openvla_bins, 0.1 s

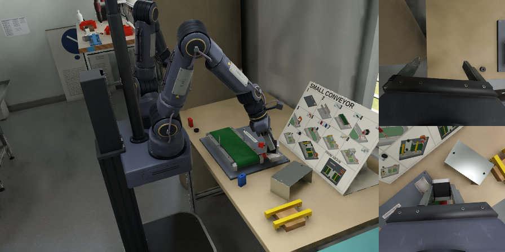R 317 67 1192, 46 82 34, -23 48 -84, 42. L -18 -224 1714, 55 68 49, 23 44 -87, 110. Base. Camera 789, -11 -87 -47

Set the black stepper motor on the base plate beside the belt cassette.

131 126 136 127 115 122 73 128 128 128 128 128 128 255 128 128 128
